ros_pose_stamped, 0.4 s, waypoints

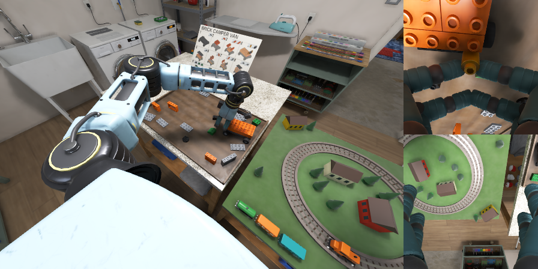R 546 -166 1301, 0 0 -100, 0 100 0, 112, tips 19 -66 131, 19 66 131, -19 66 131, -19 -66 131. L 491 249 934, -6 19 -98, -96 -29 0, 7, tips 19 11 107, 19 -12 108, -19 -4 108, -19 6 108. Base. Head 40 53. Camera 112 49 1407, 46 39 -80, 64 -76 0
right_pose: {position: {x: 0.5456, y: -0.1657, z: 1.3009}, orientation: {x: 0.000, y: -1.000, z: 0.001, w: 0.000}}
right_gripper: {position: 0.1117}
right_thumb: {thumb_x: 0.0186, thumb_y: -0.0659, thumb_z: 0.1311}
right_index: {index_x: 0.0186, index_y: 0.0657, index_z: 0.1312}
right_middle: {middle_x: -0.0186, middle_y: 0.0657, middle_z: 0.1312}
right_ring: {ring_x: -0.0186, ring_y: -0.0657, ring_z: 0.1312}
left_pose: {position: {x: 0.4909, y: 0.2491, z: 0.9336}, orientation: {x: -0.800, y: 0.591, z: 0.082, w: 0.061}}
left_gripper: {position: 0.0068}
left_thumb: {thumb_x: 0.0186, thumb_y: 0.0111, thumb_z: 0.1072}
left_index: {index_x: 0.0186, index_y: -0.0119, index_z: 0.1078}
left_middle: {middle_x: -0.0186, middle_y: -0.0038, middle_z: 0.1079}
left_ring: {ring_x: -0.0186, ring_y: 0.0056, ring_z: 0.1078}
base: {forward: 0.0000, left: 0.0000, turn_left: 0.000}
head: {pan: 0.700, tilt: 0.919}

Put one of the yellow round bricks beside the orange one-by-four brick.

right_pose: {position: {x: 0.5455, y: -0.1655, z: 1.3009}, orientation: {x: 0.000, y: -1.000, z: 0.000, w: 0.000}}
left_pose: {position: {x: 0.4910, y: 0.2489, z: 0.9321}, orientation: {x: -0.799, y: 0.593, z: 0.081, w: 0.060}}
left_gripper: {position: 0.0000}
left_thumb: {thumb_x: 0.0186, thumb_y: 0.0062, thumb_z: 0.1053}
left_index: {index_x: 0.0186, index_y: -0.0030, index_z: 0.1018}
left_middle: {middle_x: -0.0186, middle_y: 0.0041, middle_z: 0.1019}
left_ring: {ring_x: -0.0186, ring_y: -0.0024, ring_z: 0.1019}
base: {forward: 0.0001, left: 0.0000, turn_left: 0.000}
